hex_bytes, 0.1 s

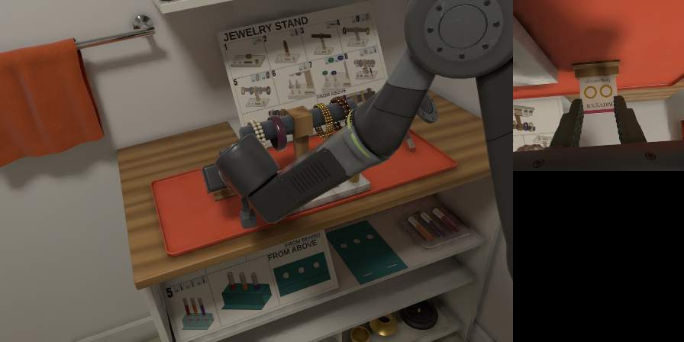R -113 497 717, -26 61 75, -95 0 -33, 33. Base. Camera 569, -6 56 83, 99 11 0

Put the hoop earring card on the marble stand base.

7FC7FD84280080080061F800800800
